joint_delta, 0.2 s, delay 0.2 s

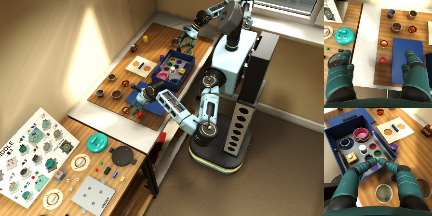R joints 118 84 -120 141 -88 42 -93, 403 -141 142, 38 60 -71, 84 -54 0, 0, tips 19 -8 131, 19 8 131, -19 45 131, -19 -45 131. L joints 86 114 -68 136 -94 67 -60, 403 416 211, 61 5 -79, 9 -100 0, 112, tips 19 66 131, 19 -66 131, -19 -66 131, -19 66 131. Torso joints 617. Base. Camera -178 1031 1316, 32 -47 -82, -88 -47 -7

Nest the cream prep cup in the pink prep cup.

R459630486459620545216499t500501501i500500500m500500500r500500500 L499499500500498501501500 B500500500
